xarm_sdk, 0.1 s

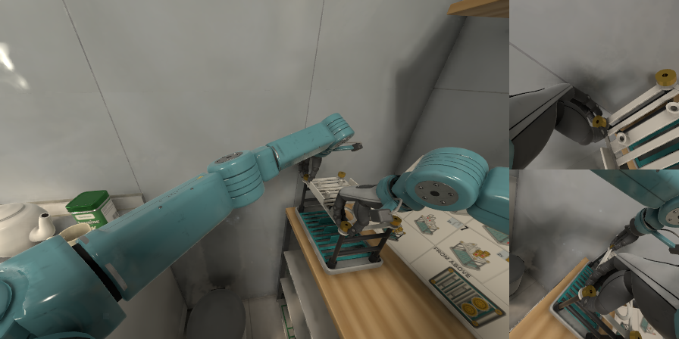R 558 29 187, 0 0 -100, 69 72 0, 19, tips 15 27 125, 24 61 126, 7 62 126. L 729 184 187, 0 0 -100, -66 -75 0, 20, tips 15 -27 125, 24 -63 126, 6 -61 126. Base. Head 34 29. Camera 187 50 507, 73 48 -49, 55 -83 0
right.set_servo_cartesian([558.3, 28.6, 186.6, -179.9, 0.1, 136.4])
right.set_gripper_position(169)
right.move_thumb(15.2, 27.4, 124.5)
right.move_index(24.2, 60.8, 125.9)
right.move_middle(6.5, 62.1, 125.7)
left.set_servo_cartesian([729.2, 184.2, 186.9, 180.0, -0.1, -41.1])
left.set_gripper_position(175)
left.move_thumb(15.3, -27.2, 124.5)
left.move_index(24.2, -62.7, 125.5)
left.move_middle(6.0, -61.3, 125.6)
base.move(0.0, 0.0, 0.0)
head.move(33.7, 29.3)

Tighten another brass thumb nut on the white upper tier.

right.set_servo_cartesian([558.4, 28.6, 186.4, -179.9, 0.3, 128.5])
right.set_gripper_position(15)
right.move_thumb(16.2, 43.5, 120.0)
right.move_index(22.7, 54.3, 123.4)
right.move_middle(6.0, 56.3, 123.0)
left.set_servo_cartesian([729.2, 184.3, 186.8, 180.0, -0.1, -48.7])
left.set_gripper_position(18)
left.move_thumb(16.3, -44.4, 119.5)
left.move_index(22.7, -56.1, 123.0)
left.move_middle(6.0, -54.7, 122.1)
base.move(0.0, -0.1, 0.0)
